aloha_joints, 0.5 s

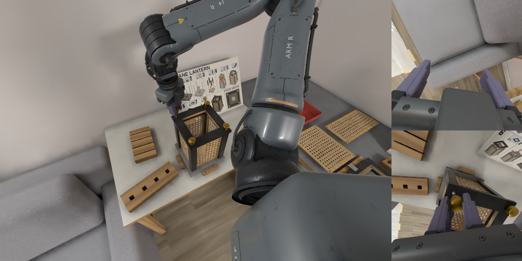R joints 16 134 -19 128 -70 29 -32, 273 -506 295, -6 -10 -99, -48 -87 12, 25. L joints 39 -11 -6 83 -13 -108 23, 638 95 165, 25 -7 -96, 0 -100 7, 94. Torso joints 450. Base. Head -86 52. Camera 165 -75 717, 4 -62 -79, -100 -7 0
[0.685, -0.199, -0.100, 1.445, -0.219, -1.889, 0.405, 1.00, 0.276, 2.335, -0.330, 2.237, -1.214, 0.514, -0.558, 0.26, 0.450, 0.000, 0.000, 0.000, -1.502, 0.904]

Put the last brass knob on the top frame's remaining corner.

[0.685, -0.199, -0.100, 1.445, -0.219, -1.889, 0.405, 1.00, 0.256, 2.294, -0.358, 2.254, -1.192, 0.450, -0.533, 0.00, 0.450, 0.000, 0.000, 0.000, -1.500, 0.904]
